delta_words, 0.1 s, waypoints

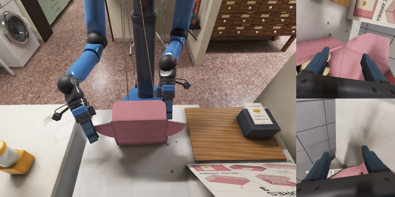R -210 550 261, 43 57 -70, -27 82 50, 75. L 74 547 355, -2 58 -82, 0 -82 -58, 75. Base. Camera 673, -1 77 63, 100 1 0

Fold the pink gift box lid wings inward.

R right 11 up 2 away 58 tipaway 0 L left 1 down 7 tipaway 0 B500500500
